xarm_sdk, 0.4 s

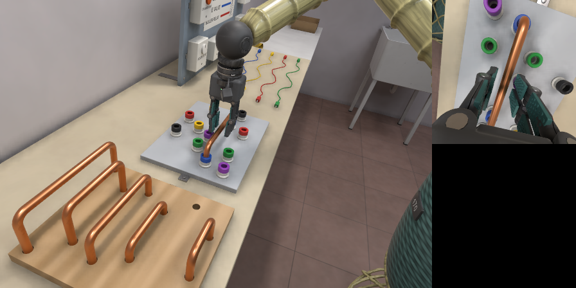R 653 -131 59, -1 1 -100, 100 8 -1, 34. Camera 415 516 479, 29 -76 -58, -89 -43 12
arm.set_servo_cartesian([653.4, -131.0, 59.3, -179.2, -0.6, 94.7])
arm.set_gripper_position(255)

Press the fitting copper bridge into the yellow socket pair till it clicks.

arm.set_servo_cartesian([653.1, -130.0, 74.8, -179.0, -0.7, 94.7])
